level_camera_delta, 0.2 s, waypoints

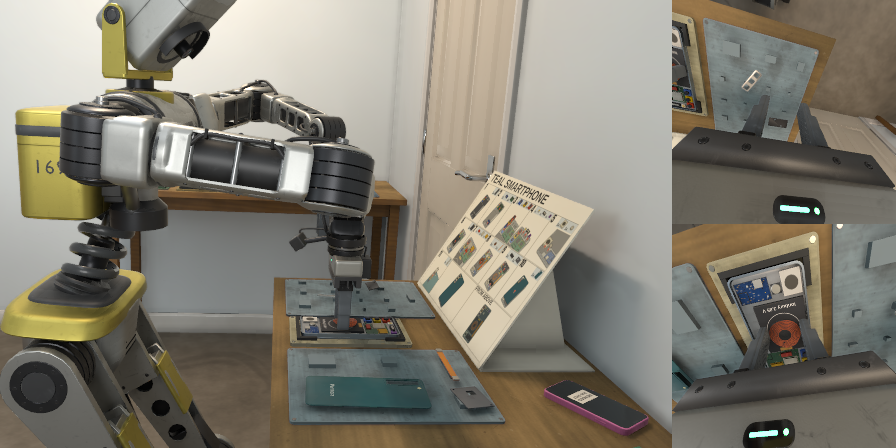R 32 399 1018, 0 100 0, -10 0 100, 43. L -13 297 1244, 0 100 0, -10 0 100, 40. Base. Camera 423, 1 22 98, 100 -5 0

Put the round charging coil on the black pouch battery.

R500500500500500500505 B500500500
